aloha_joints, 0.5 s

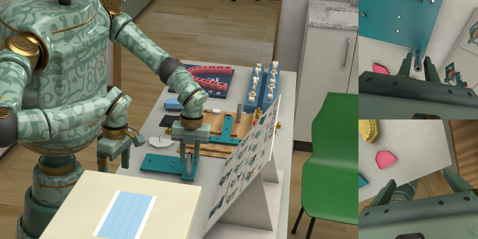R joints 70 64 -72 124 115 -113 96, 381 -279 121, 0 0 -100, 0 -100 0, 110. L joints 66 -1 -64 68 96 -125 -152, 500 -27 67, 0 0 -100, 97 25 0, 28. Torso joints 364. Base. Camera 1062 -1510 974, -34 83 -44, 92 39 4
[1.151, -0.024, -1.115, 1.194, 1.673, -2.181, -2.659, 0.25, 1.228, 1.114, -1.249, 2.173, 2.016, -1.971, 1.670, 1.00, 0.364, 0.000, 0.000, 0.000]

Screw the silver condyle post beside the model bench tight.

[1.173, -0.014, -1.154, 1.192, 1.690, -2.146, -1.537, 0.25, 1.226, 1.113, -1.249, 2.172, 2.013, -1.969, 1.669, 1.00, 0.365, 0.000, 0.000, 0.000]
